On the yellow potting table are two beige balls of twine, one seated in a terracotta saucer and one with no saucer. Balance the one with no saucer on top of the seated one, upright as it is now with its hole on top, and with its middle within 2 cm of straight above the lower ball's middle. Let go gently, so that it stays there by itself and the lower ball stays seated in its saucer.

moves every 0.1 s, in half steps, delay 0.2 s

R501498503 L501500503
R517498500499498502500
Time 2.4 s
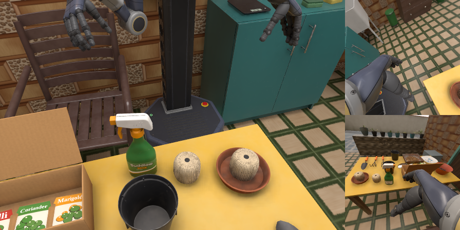C544 R447575412551583479478489403096t515488623i521606624m504606625r487607622l472604602e459594486 L578581416484593468407475473096t515512623i521394624m504394625r487393622l472396602e506541480

R541498496497496508500
R566500489494492513500
R584502479493486517500 L503498502
R591506472492484519500
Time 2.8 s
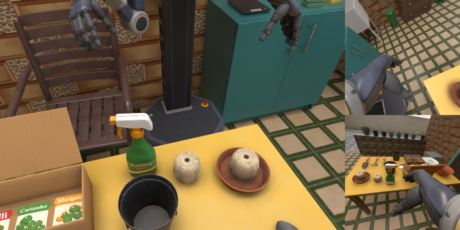C544 R453575411548585479481487403096t515488623i521606624m504606625r487607622l472604602e461594487 L578582416484593468407475473096t515512623i521394624m504394625r487393622l472396602e506542480

R593512466490482522500
R592516461490482525500
R587520457489480527500
R580526453488480525500
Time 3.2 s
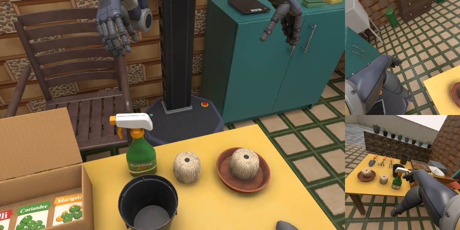C544 R472578403537591480497479402096t515488623i521606624m504606625r487607622l472604602e465595490 L578581416484593468407475473096t515512623i521394624m504394625r487393622l472396602e506541480

R574530451488480525500
R568532449488480525500
R565534447489480527500
R561540445489480527500
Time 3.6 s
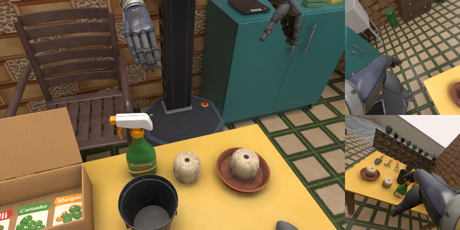C544 R489584392521595477517473405096t515488623i521606624m504606625r487607622l472604602e462594486 L578581415484593468407475473096t515512623i521394624m504394625r487393622l472396602e506541480

R556544442488480525500
R552548441488480525500e481488449
R549554439488480525500
R541560436488482525500 L501500503
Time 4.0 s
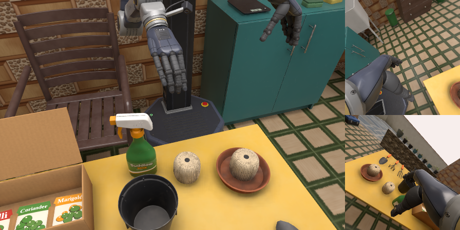C544 R502594379506596472537472412096t515488623i521606624m504606625r487607622l472604602e458593476 L578581415484593468407475473096t515512623i521394624m504394625r487393622l472396602e506541480

R536566435489482524500
R530570438491484520500
R520572441492486519500
R509566451494490513500
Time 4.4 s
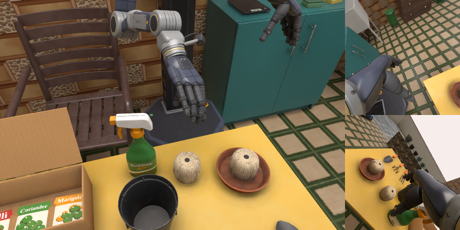C544 R510608364492593464555474420096t515488623i521606624m504606625r487607622l472604602e456590465 L578582415484593468407475473096t515512623i521394624m504394625r487393622l472396602e506542480

R501556467497496505500
R496536481
R496514492
hold
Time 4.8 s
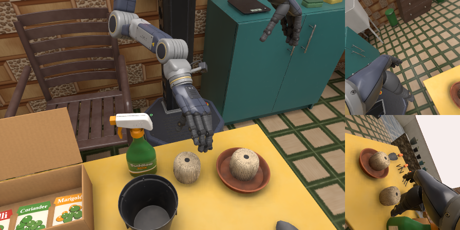C544 R512622355487591461562477425096t515488623i521606624m504606625r487607622l472604602e456587457 L578582415484593468407475473096t515512623i521394624m504394625r487393622l472396602e506542480

hold
hold
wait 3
R499496504
hold
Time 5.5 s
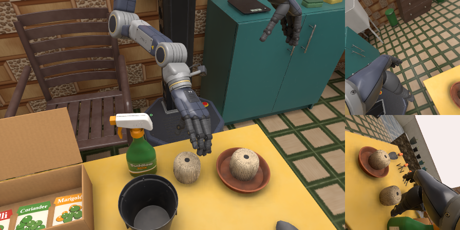C544 R512622354487591461561476425096t515488623i521606624m504606625r487607622l472604602e456586456 L578582415484593468407475473096t515512623i521394624m504394625r487393622l472396602e506542480

R501498503
hold
R500502500
R496516492
R491530484
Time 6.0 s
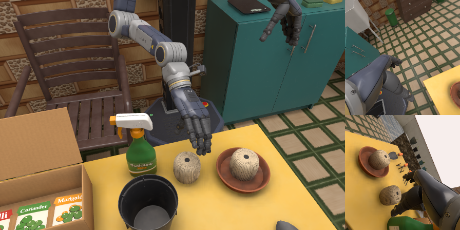C544 R512622354487591461561476425096t515488623i521606624m504606625r487607622l472604602e456586457 L578581416484593468407475473096t515512623i521394624m504394625r487393622l472396602e506542480

R490542479
R491550477
R493548481
R494538484t500504501i500496501m500496500r500496500l500497502
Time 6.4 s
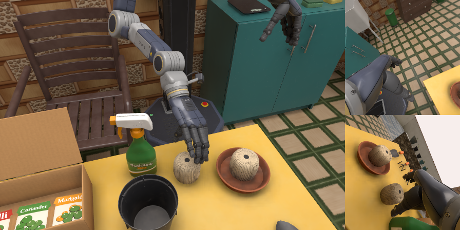C544 R510629351487591461561476425096t515488623i521606624m504606625r487607622l472604602e457586455 L578581416484593468407475473096t515512623i521394624m504394625r487393622l472396602e506542480

R496528488t500509502m500497500
R497520493t500503501m500497500l500498501
hold
Rm500499500
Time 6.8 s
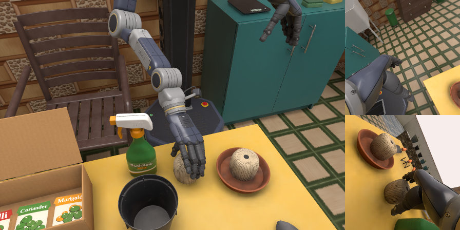C544 R508638346487591461561476425096t515492624i521602625m504604625r488603622l472602604e458584451 L578582415484593468407475473096t515512623i521394624m504394625r487393622l472396602e506542480

R501498503
hold
Rt500505500i500494500m500495500r500495500l500495502
R502498501t500512500i500487500m500488500r500488500l500489504
Rt500511500m500488500r500488500l500488504
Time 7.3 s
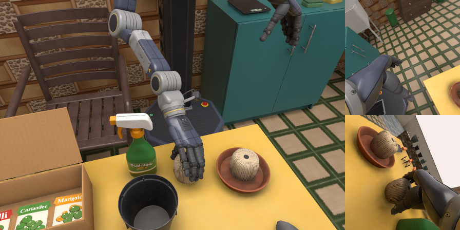C544 R508640346487591461561476425095t515492624i521601625m504602625r488603622l472599605e458584451 L578581416484593468407475473096t515512623i521394624m504394625r487393622l472396602e506542480

Rt500510500i500489500m500488500r500488500l500494501
Rt500501500i500499500m500499500l499501499
Rt500509500i500495500m500499500l499503498
Rt501517500i500492500m500498500
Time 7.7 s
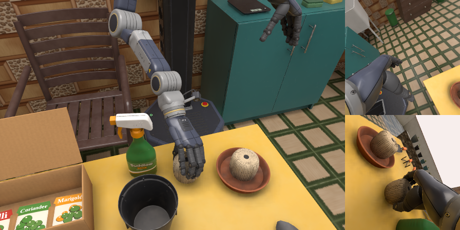C544 R508640346487591461561476425070t515503625i521588625m504588625r488588622l474583611e459583450 L578582415484593468407475473096t515512623i521394624m504394625r487393622l472396602e506542480

Rt501521499i500489500m500496500r500499500
hold
R501496503t501520499i499486500m500494500r500497500l499501498
R503490502i499485499m500493499
R503476502
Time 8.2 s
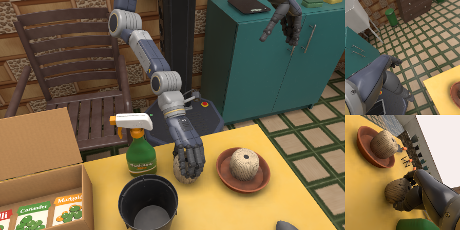C544 R508640346487591461561476425068t515506625i522589625m504589625r488585622l473583611e459583450 L578581415484593468407475473096t515512623i521394624m504394625r487393622l472396602e506542480

R503458502500498500500
R508436503500490500500
R518420502500484500500e470482477
R532418502500476500500e473472465
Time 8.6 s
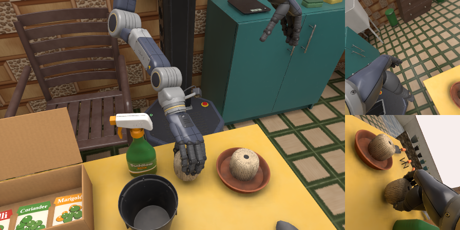C544 R508635346487591461562476425067t515506625i521588625m504588625r488583622l472584609e457583451 L578582415484593468407475473096t515512623i521394624m504394625r487393622l472396602e506542480

R548424504502470501500
R565438503502466501500
R579454505500466500500
R586472505500468500500
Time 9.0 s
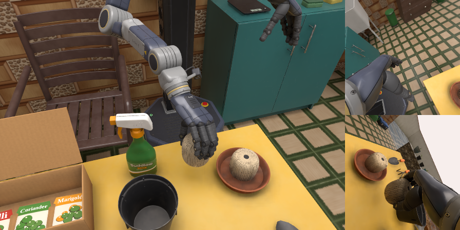C544 R515618346494591459574477437067t515506625i521588625m504588625r488583622l472584609e452578444 L578581416484593468407475473096t515512623i521394624m504394625r487393622l472396602e506541480

R590486505500470500500
R587500503500474500500
R577510504500482500500
R555520504500490500500
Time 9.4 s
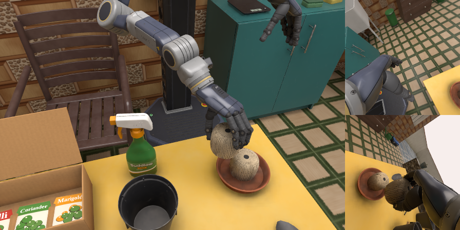C544 R535612346504591459588478457067t515506625i521588625m504588625r488583622l472584609e457570434 L578582415484593468407475473096t515512623i521394624m504394625r487393622l472396602e506542480

R533524505
R514514505
hold
hold
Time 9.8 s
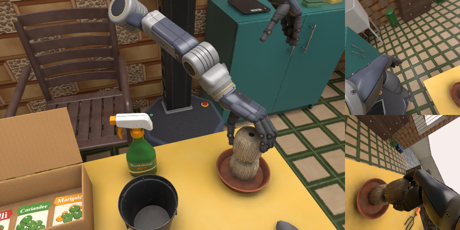C544 R547616346507592460591478466067t515506625i521588625m504588625r488583622l472584609e467566430 L578582415484593468407475473096t515512623i521394624m504394625r487393622l472396602e506542480

hold
R501498503
R502504504
R502508504
R501510503
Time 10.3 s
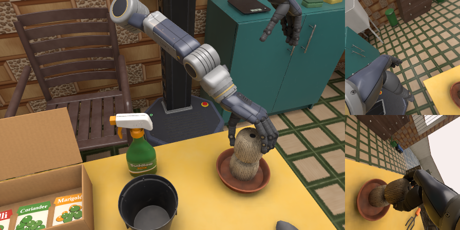C544 R548617346507591460591478466067t515506625i521588625m504587625r488583622l472584609e468566430 L578581416484593468407475473096t515512623i521394624m504394625r487393622l472396602e506542480

R501508503
R499506504
R499504504
hold
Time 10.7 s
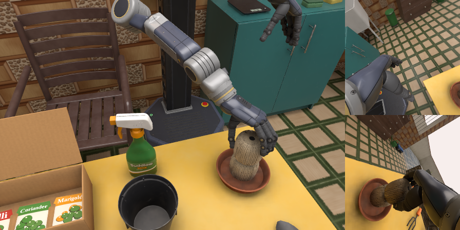C544 R548619346507591460591478466067t515506625i521588625m504588625r488583622l472584609e469567431 L578582415484593468407475473096t515512623i521394624m504394625r487393622l472396602e506542480

R502498504
hold
hold
hold
hold
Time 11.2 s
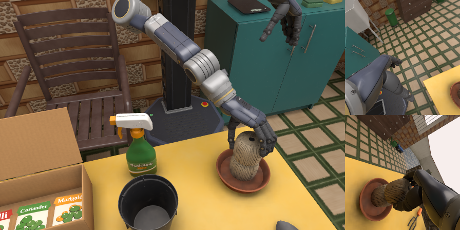C544 R548620346507591460591478466068t515505625i521588625m504588625r488583622l472584609e469567431 L578582416484593468407475473096t515512623i521394624m504394625r487393622l472396602e506542480

Rt501511500i499493500m500498500
Rt500499500i500499500m500499500
Rt500498500i500501500m500502500r500502500l500502500
Rt500498500i500503500m500503500r500503500l500503500
Rt500497500i500504500m500504500r500505500l501502500
Rt500493500i500509500m500508500r500512500l501506499
Rt500491500i500509500m500510500r500514500l500511497
Rr500512500
R501498503l500506497
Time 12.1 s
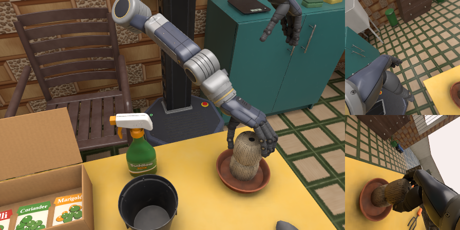C544 R548620346507591460591478466078t515500625i521594625m504593625r488589622l473588609e469567431 L578582416484593468407475473096t515512623i521394624m504394625r487393622l472396602e506542480

Rl500503498
R500490507t500495498i500506499m501506500r500507500l499507496
R498474513l499506497
R495454521l499506497e472500498
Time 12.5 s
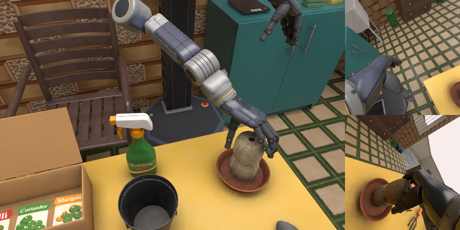C544 R548620346507591460591478466092t515493625i521600625m503600625r488600622l473597606e469567431 L578582416484593468407475473096t515512623i521394624m504394625r487393622l472396602e506542480

R494436530l499504498e464500500
R493424536e466500501
R493420539l500502499e471496500
R494424534
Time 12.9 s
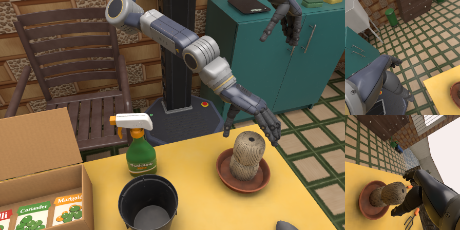C544 R547611350507591460591477466096t515488623i521606624m504606625r487607622l472603603e463568431 L578582415484593468407475473096t515512623i521394624m504394625r487393622l472396602e506542480

R495438528
R498460518
R501482510
hold
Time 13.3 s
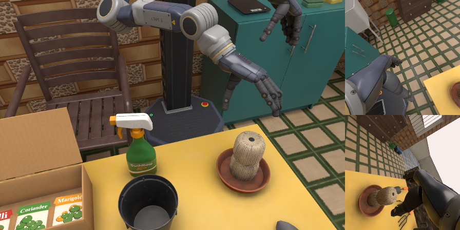C544 R546595357507591460591477466096t515488623i521606624m504606625r487607622l472604602e457567432 L578581416484593468407475473096t515512623i521394624m504394625r487393622l472396602e506542480

hold
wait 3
R503498502
hold
hold
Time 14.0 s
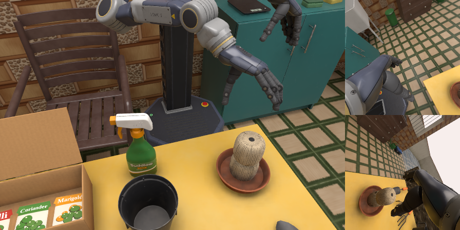C544 R546593358507591460591478466096t515488623i521606624m504606625r487607622l472604602e457567431 L578581416484593468407475473096t515512623i521394624m504394625r487393622l472396602e506542480

hold
hold
hold
R501498503
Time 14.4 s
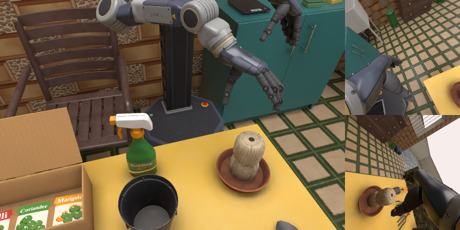C544 R546593358507591460591478466096t515488623i521606624m504606625r487607622l472604602e457567431 L578582416484593468407475473096t515512623i521394624m504394625r487393622l472396602e506542480

hold
hold
hold
hold
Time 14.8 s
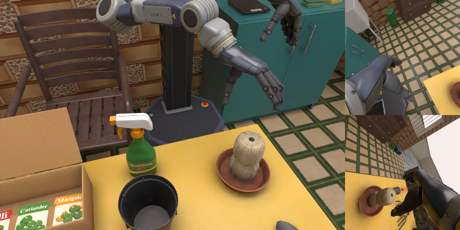C544 R546593358507591460591478466096t515488623i521606624m504606625r487607622l472604602e457567431 L578581416484593468407475473096t515512623i521394624m504394625r487393622l472396602e506542480

done
